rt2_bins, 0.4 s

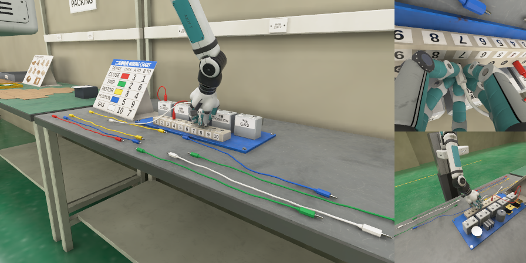R 686 -123 62, 33 42 -85, 53 66 53, 11, tips 0 -15 141, 13 2 148, 4 12 146, -8 8 146, -12 -4 148. Camera -80 -672 302, 77 57 -29, 59 -80 2

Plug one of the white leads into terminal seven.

0 124 124 140 128 128 128 232 128 124 129 132 126 128 130 131 128 126 131 128 124 126 128
